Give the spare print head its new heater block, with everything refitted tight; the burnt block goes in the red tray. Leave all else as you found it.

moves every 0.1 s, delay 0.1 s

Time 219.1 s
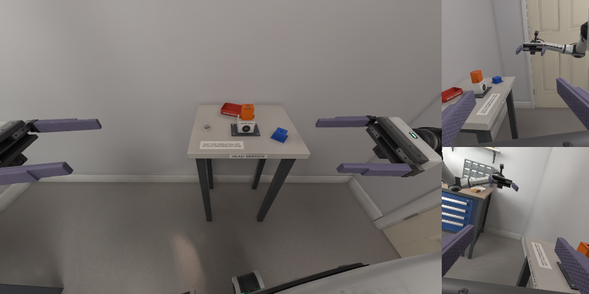C544 R563562315400507507506487599128e628577237 L430554305598507521521497402128e376578223

hold
R500497500 L500498500
R500491500e500491500 L500491500e500492500
R500484500e500483500 L500483500e500483500
R500478500e500479500 L500477500e500478500
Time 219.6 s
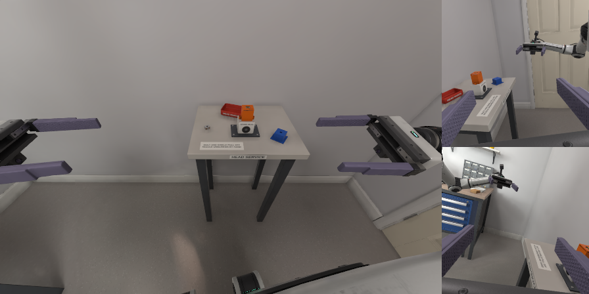C544 R563562315400507507506487599128e628578237 L430553305598507521521497402128e376579223

R500475500e500478501 L500475500e499477501
R500475500e500478501 L500476500e499478500
R500478500e500479500 L500478500e500479500
R500480500e500479500 L500480500e500480500
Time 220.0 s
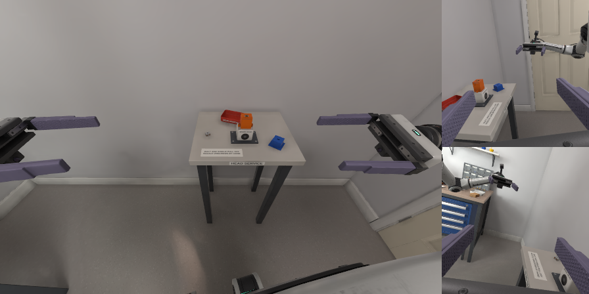C544 R563561315401507507506487599128e628577238 L430552305598507521521497402128e375579223

R500480500e500480500 L500480500e500480500
R500481500e500480500 L500481500e500480500
R500484500e499481499 L500484500e501481499
R500491500e499486498 L500491500e501487498
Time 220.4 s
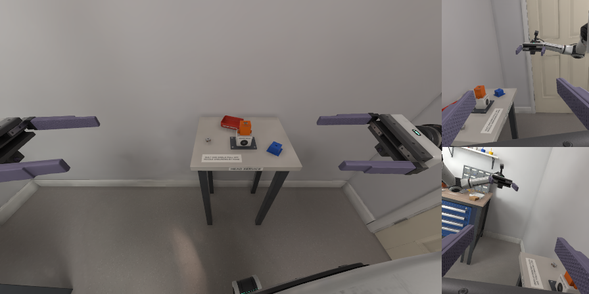C544 R563561315401507507506487599128e628577238 L430552305598507521521497402128e375579223

hold
hold
hold
hold
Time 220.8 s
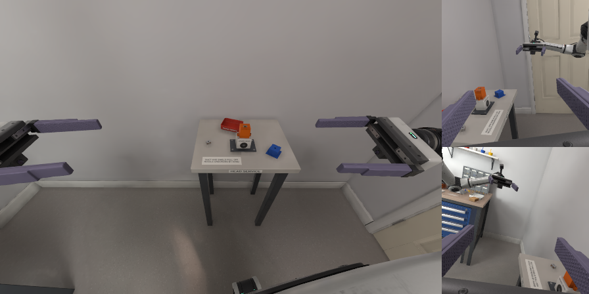C544 R563562315401507507506487599128e628577237 L430554305598507521521497402128e376578223

hold
B504500496
B516500487
B531499475
B544499465
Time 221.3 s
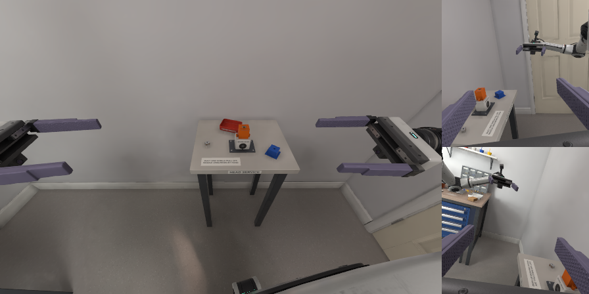C543 R563562315401507507506487599128e628577238 L430554306597507521521498402128e375578223

R501501501 L501501502 B553498457
B557498454
B556498455
B549498460
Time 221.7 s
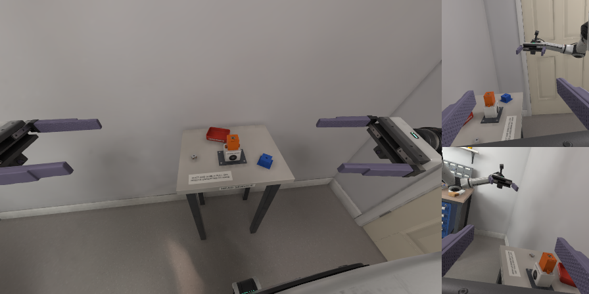C544 R564562315401507507506487599128e628577237 L430554305598507521521497402128e376578223

B539498468
B525499479
B510500491
R499499499 L499499498
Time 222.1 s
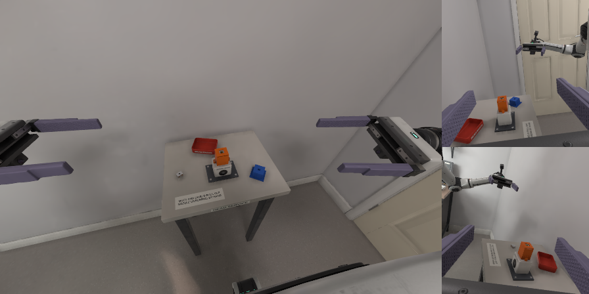C544 R564562315401507507506488599128e628577237 L430554305598507521521497402128e376578222

R499499499
hold
hold
hold
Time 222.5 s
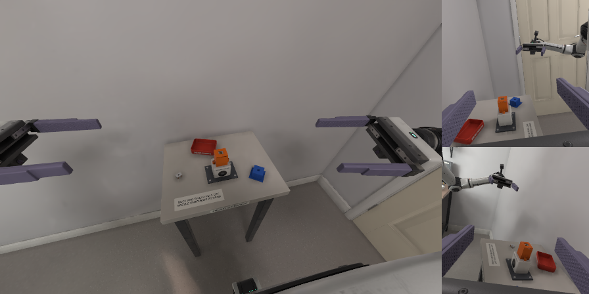C544 R563562315400507507506487599128e628577237 L430554305598507521521497402128e376578223

R492506505500500499460 L504504503499499503460
R482513511500499497460 L509510507497497506460
R471519517500498495460 L515515512496495510460
R464524521500498493460 L518518514495493513500
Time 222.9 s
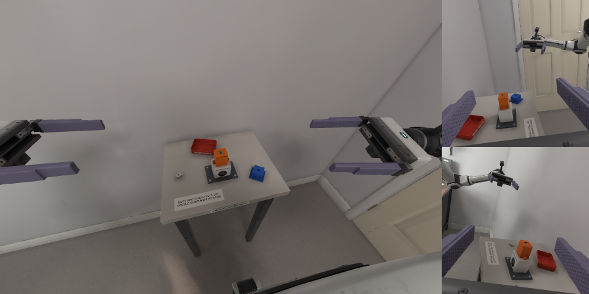C544 R560565317401509506505487599117e629576240 L432556307597512523523496403128e375577223

R461526523499498492479 L519520515495492515460
R460526523499498491500 L519520516494493515464
R462523521500498490500 L518519515495493513500
R464520519500498489500e489502535 L516518513495493512500
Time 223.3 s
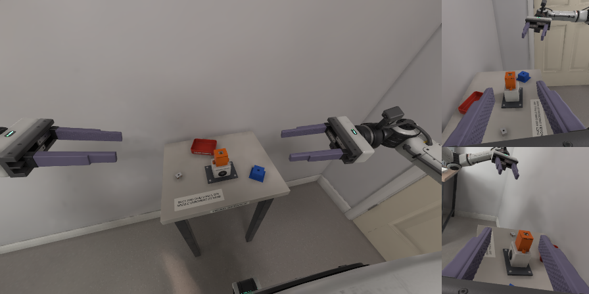C544 R543576326402520502499488599075e630569253 L440564313589534530534494406060e374573225

R463518518500497488500e478518538 L516518513495493513500
R460516518499496485500e472518543 L518518515495493514500
R459513516499496483500 L519520515495493514500
R462509512500496482500 L518520514494493514500
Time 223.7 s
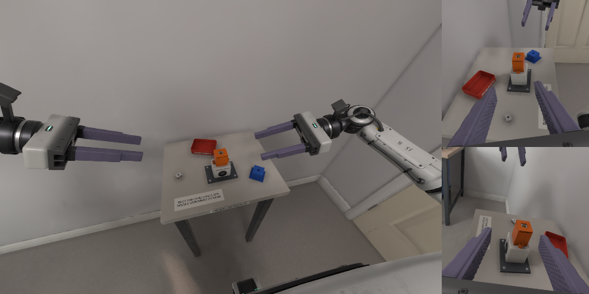C544 R526584334407538496491489599075e621574271 L448572320577553535544495411060e374570232

R467505509500495481500 L518519514494493514500
R470502507499495482500 L517518514495493514500
R472501506499495483500 L514516511496494512500
R474501505500495483500 L509511507497496508500
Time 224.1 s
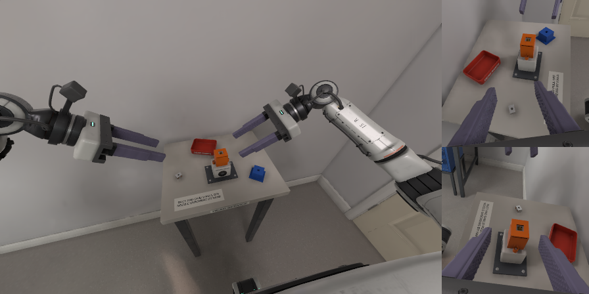C544 R511586338422561488481494598075e607572290 L456581326560571537554498416060e378568245

R479500504500496486500 L505505504498497504500
R485499503500497490500 L502502502499499502500
R492500501500499494500
R497500500
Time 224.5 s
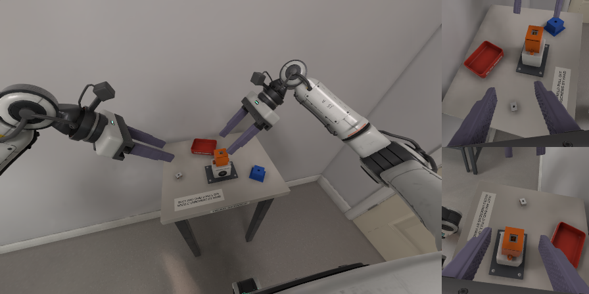C544 R502587340437576483474499596075e593566302 L459584328552577537558500418060e381567251

hold
hold
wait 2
L500500499
hold
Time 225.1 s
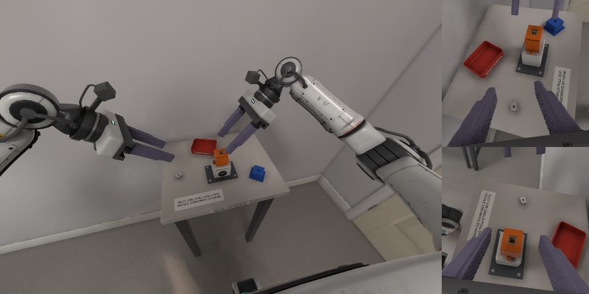C544 R501587340438577484474500597075e592565303 L459584328553577537558500418060e381567251

hold
hold
R497509499500500500487
R494519498
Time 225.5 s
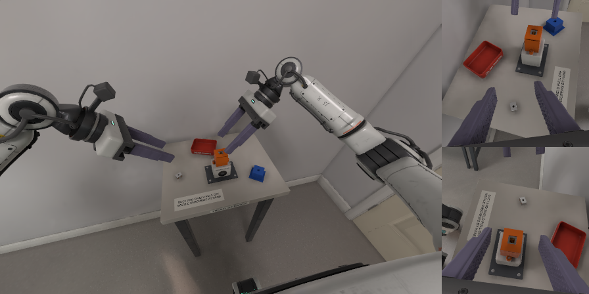C544 R501587340438577484474500597075e592565303 L459584328553577537558500418060e381567251

R492525496500501500500
R492526496500502500500
R493524497
R494520498
